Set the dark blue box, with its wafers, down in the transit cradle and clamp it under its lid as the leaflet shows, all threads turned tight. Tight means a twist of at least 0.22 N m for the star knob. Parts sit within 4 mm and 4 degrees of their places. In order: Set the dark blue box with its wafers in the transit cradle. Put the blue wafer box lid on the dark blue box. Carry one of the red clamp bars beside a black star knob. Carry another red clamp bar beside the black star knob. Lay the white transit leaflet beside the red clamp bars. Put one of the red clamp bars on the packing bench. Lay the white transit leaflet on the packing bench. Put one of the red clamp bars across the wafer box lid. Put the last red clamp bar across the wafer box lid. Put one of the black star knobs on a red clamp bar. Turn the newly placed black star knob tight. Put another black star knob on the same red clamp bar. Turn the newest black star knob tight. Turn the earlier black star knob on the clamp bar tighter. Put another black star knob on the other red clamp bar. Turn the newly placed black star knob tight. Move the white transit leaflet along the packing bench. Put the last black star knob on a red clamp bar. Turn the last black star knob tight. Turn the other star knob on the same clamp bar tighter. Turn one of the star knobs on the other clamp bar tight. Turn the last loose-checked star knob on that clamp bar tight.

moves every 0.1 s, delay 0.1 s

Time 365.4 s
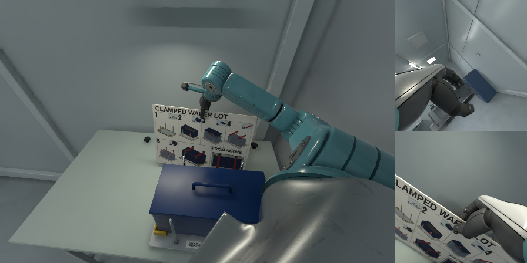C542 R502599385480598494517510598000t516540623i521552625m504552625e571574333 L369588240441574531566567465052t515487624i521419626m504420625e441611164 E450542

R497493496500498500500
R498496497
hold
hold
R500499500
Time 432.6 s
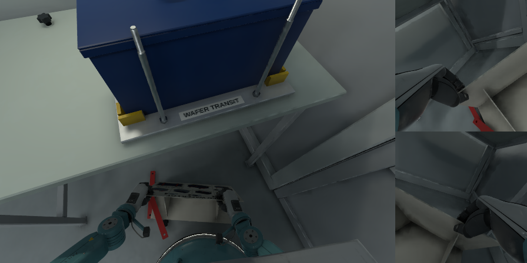C562 R521685270465592519505482598000t515541624i520553625m503555624e579598202 L450685274515598515495516401000t515460624i520447624m505446625e406596199 E492562

R502500501 L502499501
R504500502 L505499503
R506499503 L506499503
R507499503 L507499503
R508500503e508499504 L508499503
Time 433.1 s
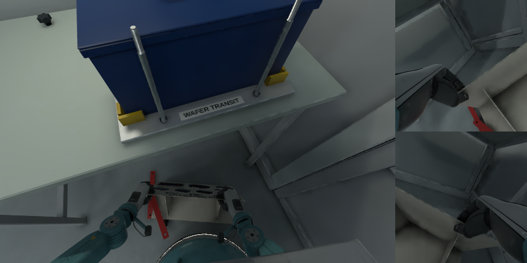C562 R523685271465592519505482598000t515541624i520553625m503555624e580598203 L452685275514598515495516401000t515460624i520447624m505446625e407597200 E492562

R508500504 L508499504
R508500505 L509499504
R509499505 L509498505
R509499504 L509498504
R509499504 L509498505e503503507
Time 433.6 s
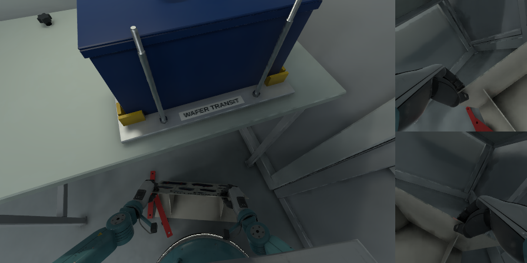C562 R527685273465592519505482598000t515541624i520553625m503555624e583598204 L456685277514598515495516401000t515460624i520447624m505446625e409598202 E492562

R510499504 L510499505e504503507
R510500504 L510499505e504503506
R509500504 L509499503e505503505
R508500505 L508499504e505503505
R509500505 L509499505e505503505
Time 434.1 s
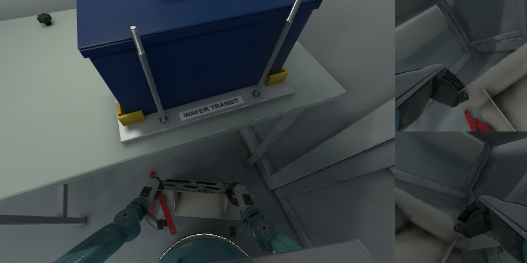C562 R532685276465592519505482598000t515541624i520553625m503555624e586597205 L461685279514598515495516401000t515460624i520447624m505446625e412600205 E492562

R509500504 L509499504e506503505
R508502504 L508501503e507503504
R507504503 L507503503e508503504
R504507502 L504506502e507504503
R501509500 L501508501e507503502
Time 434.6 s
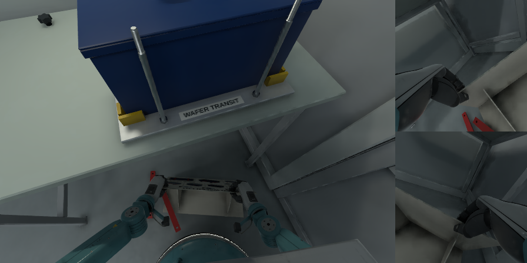C562 R536686278465592519505482598000t515541624i520553625m503555624e588597207 L465686282515598515495516401000t515460624i520447624m505446625e415601207 E492562

R500510499 L500509500e508503501
R500510500 L500509500e508503501
R500510500 L500509500e508503501
R500510500 L500509500e508503501
R500509497 L500508497e507502499
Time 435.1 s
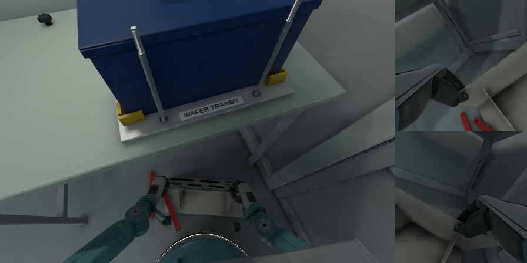C562 R537691278465592519505482598000t515541624i520553625m503555624e587599211 L466691282515598515495516401000t515460624i520447624m505446625e420603208 E492562

R500507494 L500507494e506502497
R500505492 L499505492e504501495
R500505491 L499504491e503501494
R499505491 L499504491e503501493
R499505491 L499504491e503501494
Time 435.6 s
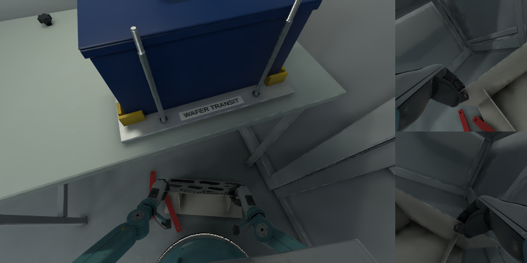C562 R537695275465592519505482598000t515541624i520553625m503555624e587600213 L465695279515598515495516401000t515460624i520447624m505446625e423604206 E492562

R500505491 L499505490e503500494
R500506491 L500505491e503500495
R500505492 L499504492
R499505493499500500500 L499504493
R500504495 L499503495i500512495
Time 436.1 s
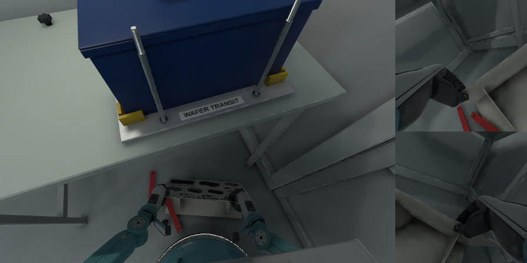C562 R536697271465592519505482598000t515540624i520552625m503555624e586600213 L465697274515598515495516401000t515460624i520447624m505446625e424604203 E492562

R500503496 L500502496
L500502497
hold
Li498511496
hold
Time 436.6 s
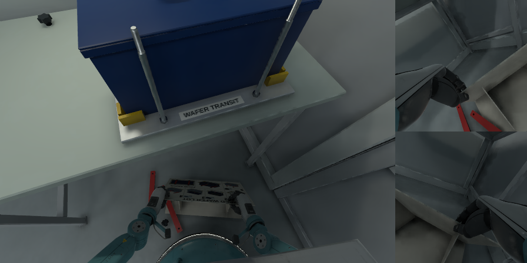C562 R536698269465592519505482598000t515540624i520552625m503556624e586600213 L465698273514598516495517402000t516461624i522447625m505446625e425604201 E492562

R500502500t504516494i500489496m501497499 L500502500t502483494i499508497m500506498
Rt501506499i500496499m500499500 Lt501494498i500503498m500502499
Rt500499500i500501500m500501500 L500501500t500501500i501500500m500499500
Rt500499500m499502500 Li500498500m500498500
Rt500499499i499502500m500503500 Lt500501500i500498500m500497500
Rt500499499i499503500m500503500 Lt500501499i500497499m500497500
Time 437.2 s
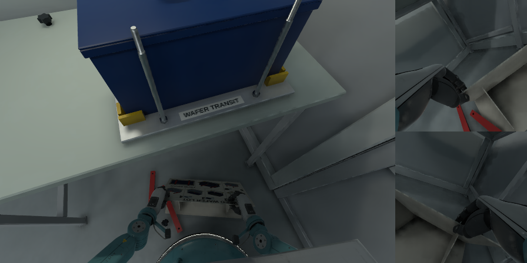C562 R536698269465592518505482598003t515537625i521554625m503557624e586600213 L465698272515598515495516401003t515464624i522446625m505445625e425604201 E492562

Rt500494499i500507500m500506500 Lt500505499i501493500m500494500
Rt500487500i500513500m500511501 Lt500512500i500488501m500489501
Rt500482500i501516501m500515501 Lt500518500i500484501m500486501
Rt500488501m501510501 Lt500512500i499488500m500488500
Lt500505500i499493500
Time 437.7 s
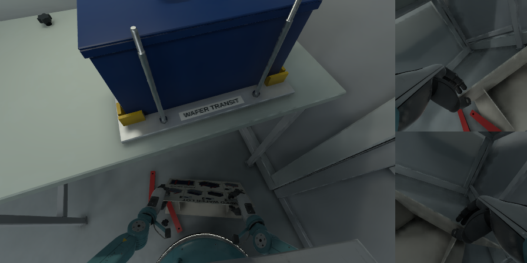C562 R536698269465592518505483598032t515523624i521569625m503571625e586600213 L465698273515598515495516401032t515478624i522432625m505431626e425604202 E492562

Rt500499500i500503500
hold
hold
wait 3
Re505500508
Re509500513
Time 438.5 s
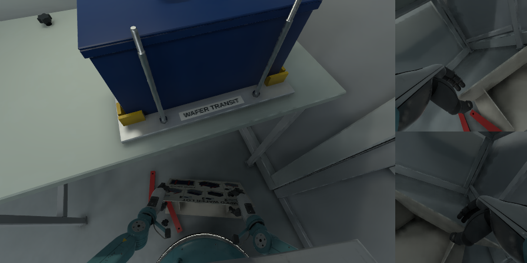C562 R536698269465592518505483598038t515520624i521573626m504573625e586600214 L465698273515598515495516401038t515480624i521427625m505426625e425604202 E492562

Re509500515
R499499499e508500513 L500499500
R500494498 L500494499
R500488498 L500488498
R500482497 L499482497
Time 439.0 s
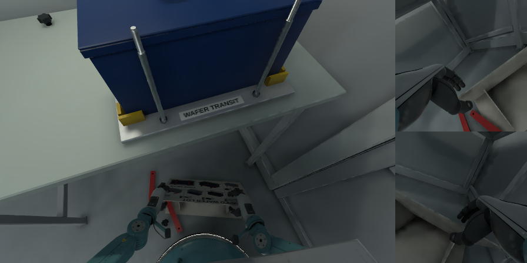C562 R536697269465592518505482598038t515520624i521573626m504573625e590600219 L465697272515598515495516401038t515480624i521427625m505426625e424603201 E492562

R499478496 L500478495
R496477496 L498476494
R490480497 L497478493500501500500
R481488499 L494483493500504499500
R474495500500500499500 L493489493500506499500
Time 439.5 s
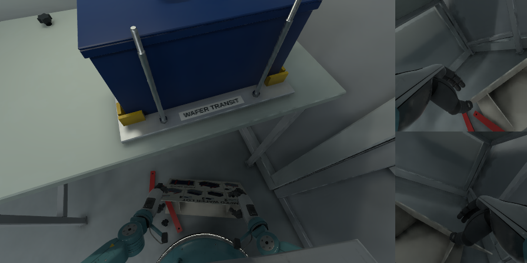C562 R533686267466592518505483598038t515520624i521573626m504573625e594596212 L464685269515598515494516401038t515480624i521427625m505426625e413598196 E492562

R471498501e482509500 L492492492500507499500
R472499502500500499500 L492493492501507499500
R472500501499500499500 L492493492500507499500
R471500502 L492493492500506499500
R471500502499500499500 L491493492500506499500
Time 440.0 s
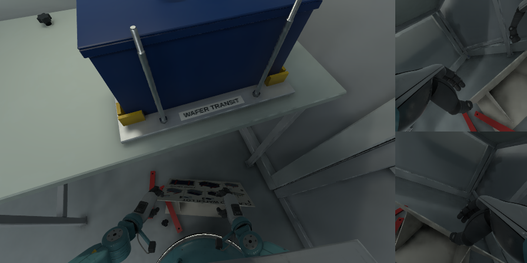C562 R518685267467593517505483598038t515520624i521573626m504573625e584600211 L460681265518597513482516403038t515480624i521427625m505426625e404593195 E492562

R472500501 L491493492500506499500
R471500501500500499500 L492492493500507499500
R471500501e479506508 L492493492500507499500
R472500502499500499500e480506510 L491493492500506499500
R473501502e480506512 L490493492500507499500
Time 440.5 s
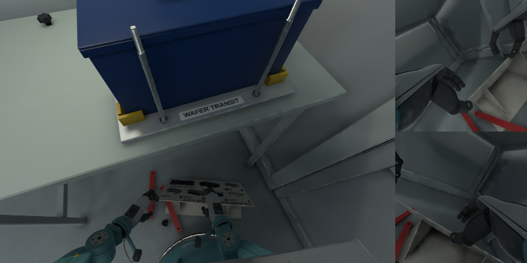C562 R505685267469593517505484599038t515520624i521573626m504573625e574603213 L456677261521597511472517406038t515480624i521427625m505426625e398589195 E492562

R476503501499500499500e482505514 L489494493499509499500
R483505502e486504516 L488496494498511499500
R491508502e491503515 L487498496497512498500
R496510502e494503512 L486500497496513497500
R499510503e494502509 L485500497496513498500
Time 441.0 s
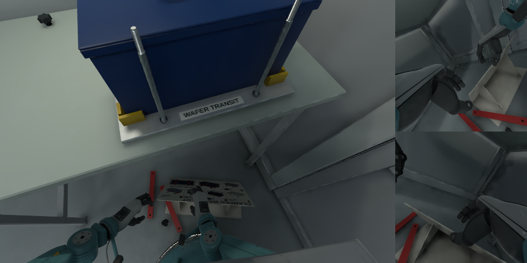C562 R494688268470594516505484599038t515520624i521573626m504573625e565606221 L450675257525597504454515412038t515480624i521427625m505426625e387581201 E492562

R500511502 L484500497495513498500
R501511502 L485500497495513498500
R501511502 L485500498495513498500
R500510502 L486500497496513498500
R500510502 L486500497496513498500
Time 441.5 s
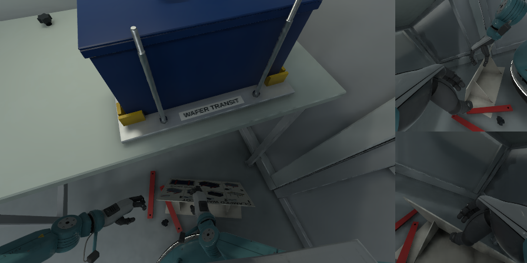C562 R494694270470594516505485599038t515520624i521573626m504573625e561606224 L442675255528596490435511425038t515480624i521427625m505426625e381576212 E492562

R500508502 L488501498496511498500
R500507501 L490500499497508498500
R500506501 L493500498497507499500
R500505501 L494500499498506500500
L496500500
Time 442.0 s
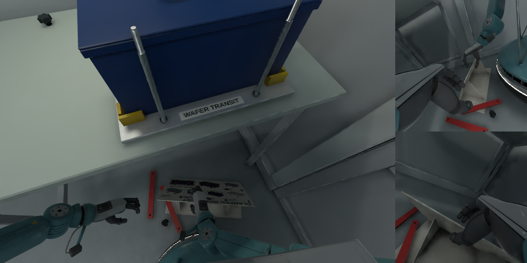C562 R494698270470594516505484599038t515520624i521573626m504573625e558606226 L437675253528594480424509436038t515480624i521427625m505426625e380575216 E492562

hold
hold
hold
Rt500503500i500496500m500497500
Rt500505500i500494500m500495500
Ri500494500m500495500
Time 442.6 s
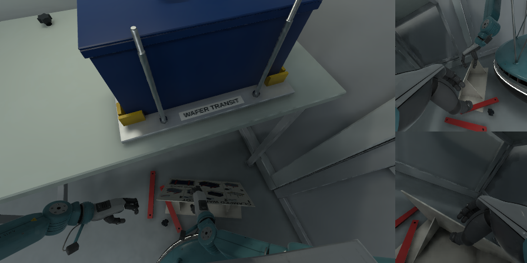C562 R494698270470594516505485599033t515522624i521570626m504571625e558606227 L436675253527594479422508438038t515480624i521427625m505426625e380574217 E492562

Rt500504500i500494500m500495500
Rt500504500i500494500m500495500
Ri500494500m500495500
Rt500504500i500494500m500495500
Rt500504500i500494500m500495500
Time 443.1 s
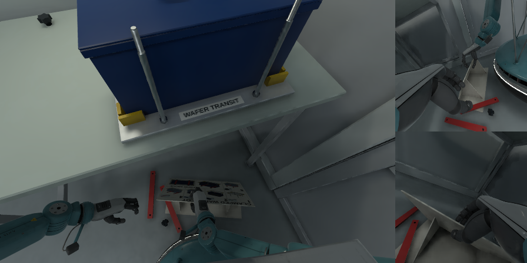C562 R494698270470594516505485599021t515527624i521562626m504564625e558606226 L436675253527594479422508438038t515480624i521427625m505426625e380574217 E492562

Rt500504500i500494500m500495500
Rt500504500i500494500m500495500
Rt500504500i500493500m500495500
Rt500504500m500495500
Rt500504500i500497499m500494500
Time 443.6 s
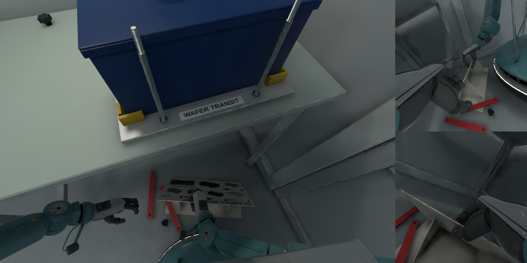C562 R494698271470594516505485599007t515533624i521554627m504557626e558606226 L436675253527594479422508438038t515480624i521427625m505426625e380574217 E492562

Rt500505500i500499499m500499500
Rt500505500i500500499m500500499
Rt501507498i500492498m500496498
Rt502518493i499484494m500491496
Rt503528487i497477489m501488494
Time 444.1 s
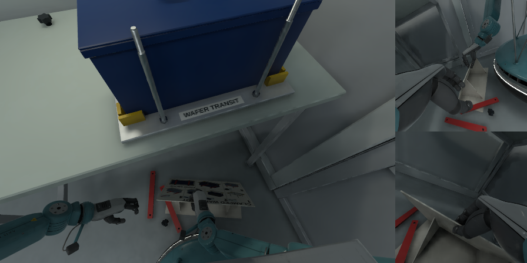C562 R494698271470594516505484599001t515537625i522552626m504554626e558606227 L436675253527594479422508438038t515480624i521427625m505426625e380574217 E492562

R500500499500500500500t503529486i495477489m501488494
Ri492480490
R500500500i495479489
Rt506528487m500490495
Li500499500
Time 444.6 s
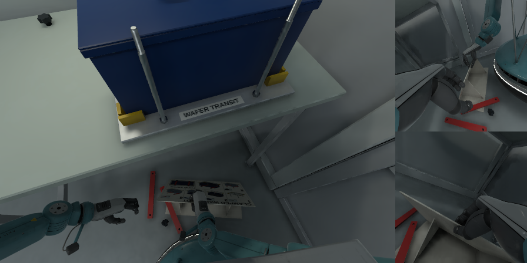C562 R494698270470594517505483598000t514537624i522549625m504553625e557606226 L436675253527594479422508438038t515480624i521427625m505426625e380574217 E492562

Lt500504501i499494501m500505498
Lt500514502i498483502m500520485
Lt500523501i496477500m501527469
Lt500525499i495478498m501523456
Lt500520497i496483496m502511468
hold
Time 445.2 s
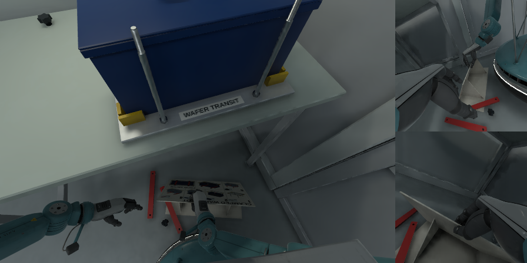C562 R494698271469594518505483598000t513537624i522549625m503553625e557606227 L436675253527594479422508438057t515501626i517404626m505454594e380574217 E492562

Rt507529486 Lm500501494
Lm500500496
hold
hold
hold
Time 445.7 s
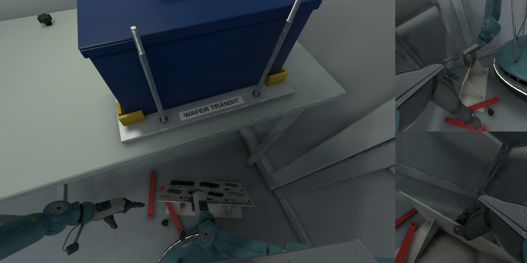C562 R494698271469594518505483598000t514537624i521549625m503553625e557606227 L436675253527594479422508438072t515512623i515394623m506457575e380574217 E492562

hold
hold
hold
Rt508529486
hold
hold
hold
hold
hold
hold
hold
hold
hold
Rt509530486i497479489
hold
hold
hold
hold
hold
hold
hold
hold
hold
hold
hold
hold
hold
hold
hold
hold
hold
hold
hold
hold
Rt510530486
hold
hold
hold
hold
hold
hold
hold
hold
hold
hold
hold
hold
hold
hold
hold
hold
hold
hold
hold
hold
Rt511530485
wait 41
R500500502
R500498504
R500497507
R500496508
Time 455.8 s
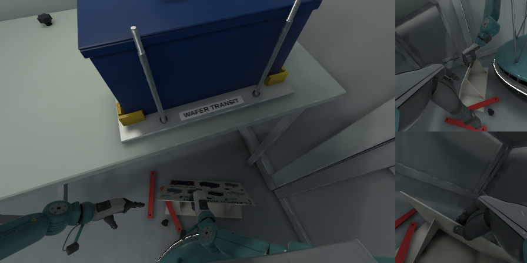C562 R494697272469594517505483598000t515537623i521549625m503552625e558606227 L436675253527594479422508438072t515512623i515394623m506457575e380574217 E492562

R501495510
R501495511
R501495511
R500495511t511531485m501492496
R500494510
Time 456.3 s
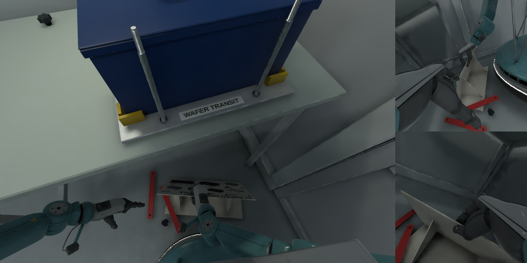C562 R495695277470594517505484599000t516537623i521549625m503551625e560607228 L436675253527594479422508438072t515512623i515394623m506457575e380574217 E492562

R500492508
R500490504
R500488501
R500487500
R500488500
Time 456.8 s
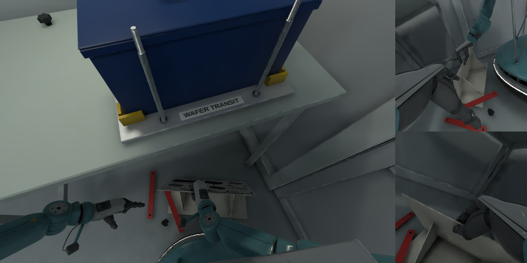C562 R495691280470594516505484599000t516537624i521549625m504551625e563606227 L436675253527594479422508438072t515512623i515394623m506457575e380574217 E492562

R500488500e508500499
R500489500
R500491500t508530485i498478489m501494497
R500493500
R500495500
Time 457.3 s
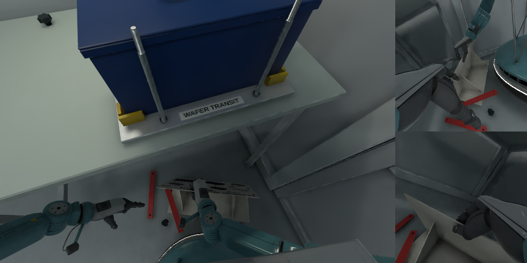C562 R495686280470594516505484599000t516537624i521549625m504551624e566606226 L436675253527594479422508438072t515512623i515394623m506457575e380574217 E492562

hold
hold
hold
hold
hold
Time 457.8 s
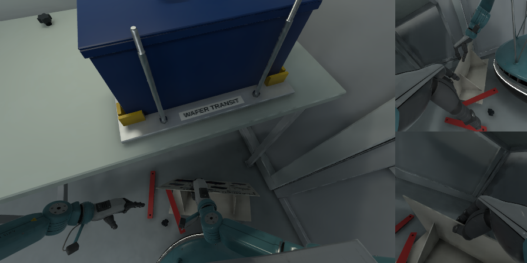C562 R495685280470594517505484599000t516537624i521549625m504551624e567606226 L436675253527594479422508438072t515512623i515394623m506457575e380574217 E492562

hold
hold
hold
hold
hold
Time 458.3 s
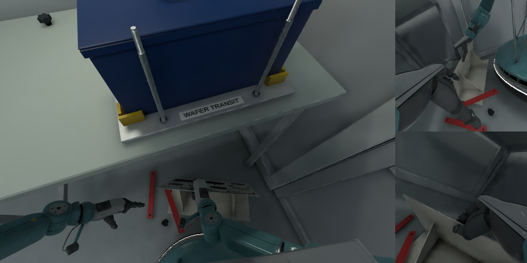C562 R495685280470594517505484599000t516537624i521549625m504551624e567606226 L436675253527594479422508438072t515512623i515394623m506457575e380574217 E492562

Rt508531485m500495498
hold
hold
hold
hold
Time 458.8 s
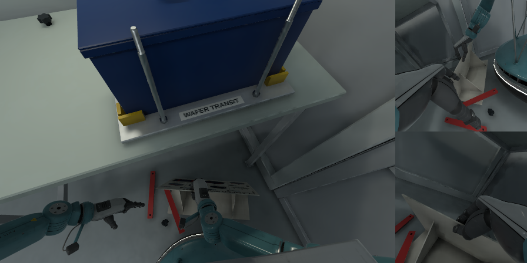C562 R495685280470594517505484599000t516537624i521549625m504551625e567606226 L436675253527594479422508438072t515512623i515394623m506457575e380574217 E492562

hold
hold
hold
hold
hold
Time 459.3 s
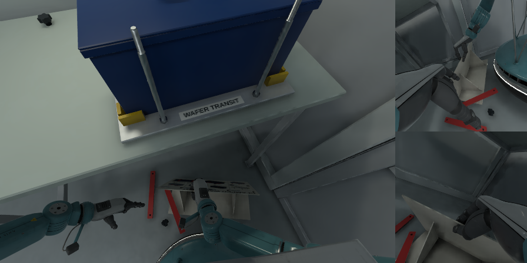C562 R495685280470594517505484599000t516537624i521549625m504551625e567606226 L436675253527594479422508438072t515512623i515394623m506457575e380574217 E492562

hold
hold
Rt507530485m501494497
hold
hold
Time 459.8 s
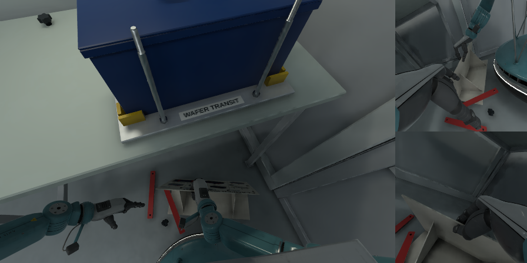C562 R495685280470594517505484599000t516537624i521549625m504551625e567606226 L436675253527594479422508438072t515512623i515394623m506457575e380574217 E492562

hold
hold
hold
hold
hold
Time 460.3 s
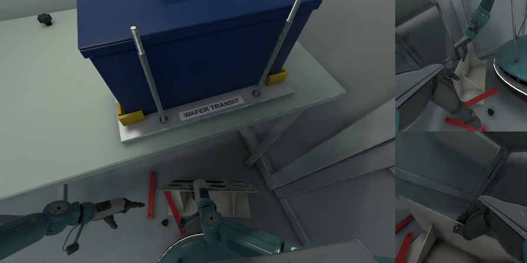C562 R495685280470594517505484599000t515537624i521549625m504551625e567606226 L436675253527594479422508438072t515512623i515394623m506457575e380574217 E492562

hold
hold
hold
hold
hold
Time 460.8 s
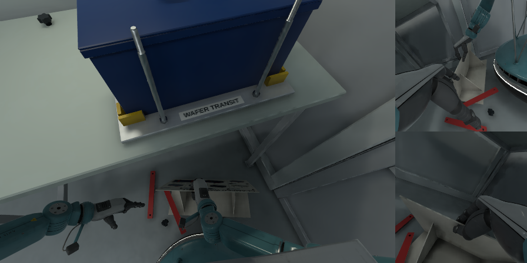C562 R495685280470594517505484599000t515537624i521549625m504551625e567606226 L436675253527594479422508438072t515512623i515394623m506457575e380574217 E492562

hold
hold
hold
hold
hold
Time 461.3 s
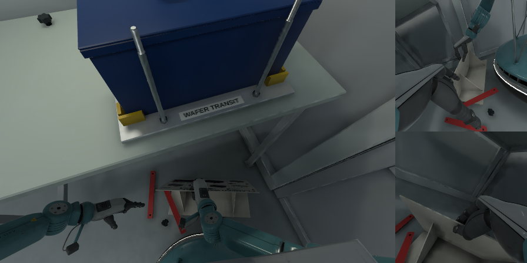C562 R495685280470594517505484599000t515537624i521549625m504551625e567606226 L436675253527594479422508438072t515512623i515394623m506457575e380574217 E492562

hold
hold
hold
hold
hold
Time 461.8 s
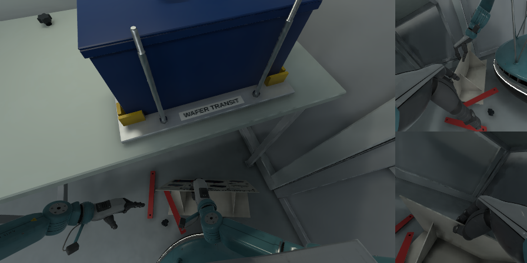C562 R495685280470594517505484599000t515537624i521549625m504551625e567606226 L436675253527594479422508438072t515512623i515394623m506457575e380574217 E492562

hold
hold
hold
hold
hold
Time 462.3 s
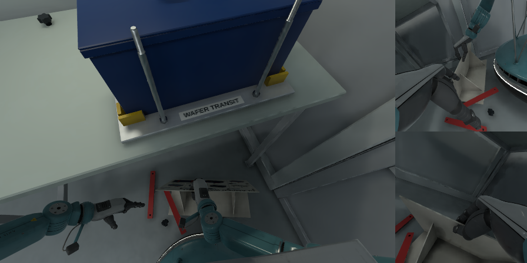C562 R495685280470594517505484599000t515537624i521549625m504551625e567606226 L436675253527594479422508438072t515512623i515394623m506457575e380574217 E492562

hold
hold
hold
hold
hold
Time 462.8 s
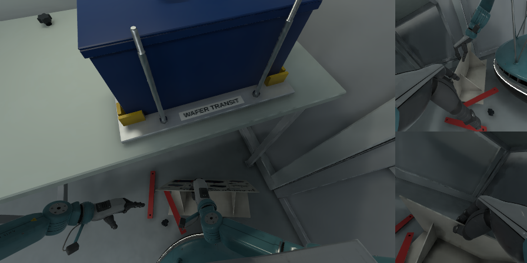C562 R495685280470594517505484599000t515537624i521549625m504551625e567606226 L436675253527594479422508438072t515512623i515394623m506457575e380574217 E492562

hold
hold
hold
hold
hold
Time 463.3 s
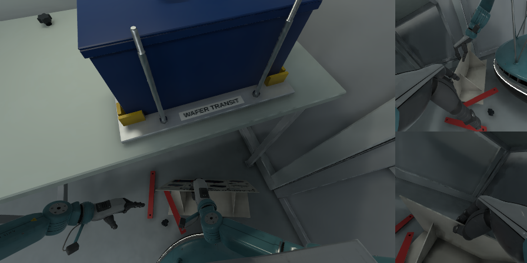C562 R495685280470594517505484599000t515537624i521549625m504551625e567606226 L436675253527594479422508438072t515512623i515394623m506457575e380574217 E492562

hold
hold
hold
hold
hold
hold
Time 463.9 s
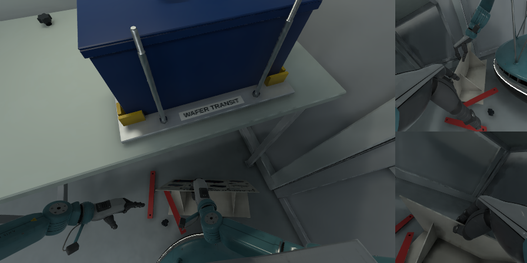C562 R495685280470594517505484599000t515537624i521549625m504551625e567606226 L436675253527594479422508438072t515512623i515394623m506457575e380574217 E492562

hold
Rt507531485i498480490
hold
hold
hold
hold
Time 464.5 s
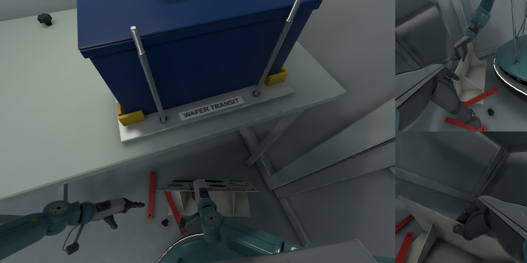C562 R495685280470594517505484599000t515537623i521549625m504552625e567606226 L436675253527594479422508438072t515512623i515394623m506457575e380574217 E492562

hold
hold
hold
hold
hold
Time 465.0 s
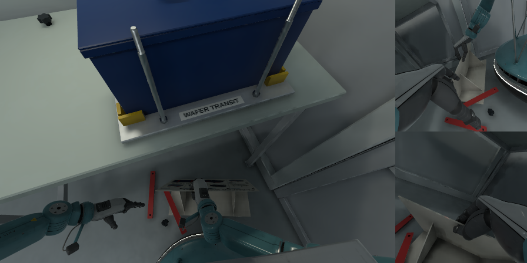C562 R495685280470594517505484599000t515537623i521549625m504552625e567606226 L436675253527594479422508438072t515512623i515394623m506457575e380574217 E492562

hold
hold
hold
hold
hold
hold
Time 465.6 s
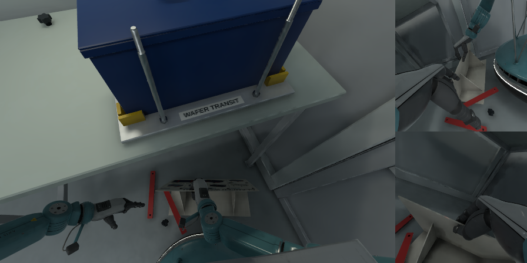C562 R495685280470594517505484599000t515537623i521549625m504552625e567606226 L436675253527594479422508438072t515512623i515394623m506457575e380574217 E492562

hold
hold
hold
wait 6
R501496501499501500500 L502501499501501500500t500495501i500513502
R502493502499502500500 L504503499t500489501i500518502
